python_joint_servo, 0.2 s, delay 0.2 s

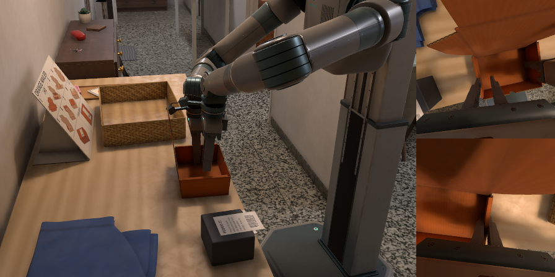R joints 45 22 -70 102 49 -98 77, 511 -64 16, 0 -1 -100, -13 -99 1, 9. L joints 88 31 -117 114 71 -62 78, 526 121 102, 9 -6 -99, -20 -98 4, 28. Torso joints 801. Base. Camera 846 1262 788, -24 -86 -45, -96 27 0
right.servo_j([0.780, 0.377, -1.215, 1.772, 0.853, -1.708, 1.339])
right.gripper.move(0.009)
left.servo_j([1.536, 0.543, -2.044, 1.991, 1.231, -1.079, 1.357])
left.gripper.move(0.028)
torso.move(0.801)
base.move(0.000, 0.000, 0.000)

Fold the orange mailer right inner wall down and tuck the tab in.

right.servo_j([0.774, 0.375, -1.219, 1.760, 0.850, -1.693, 1.334])
right.gripper.move(0.007)
left.servo_j([1.461, 0.547, -2.017, 2.189, 0.815, -1.052, 1.494])
left.gripper.move(0.018)
